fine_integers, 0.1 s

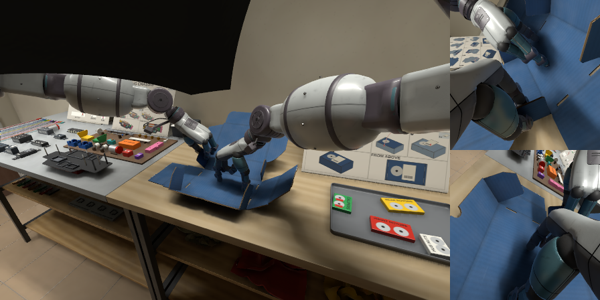R 665 -30 873, 0 0 -100, 22 97 0, 55, tips 21 7 154, 21 109 155, 8 54 91. L 754 114 911, 42 0 -91, 3 100 1, 0, tips 21 -48 152, 29 -66 154, 6 -67 154. Base. Camera 116 -264 1279, 82 38 -43, 40 -92 -4
66519,-2993,87251,3550,31205,41,5450,2127,665,15357,2073,10876,15479,830,5435,9077,75390,11450,91133,460,27024,57,0,2120,-4799,15211,2942,-6556,15428,634,-6667,15438,0,0,0

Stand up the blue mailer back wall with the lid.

66312,-3224,85551,3522,31238,166,5686,2163,497,15374,2103,11083,15481,833,5441,9017,74054,11465,91012,399,25565,-47,0,2359,-6795,14398,2894,-5153,14849,664,-5942,15077,5,2,0
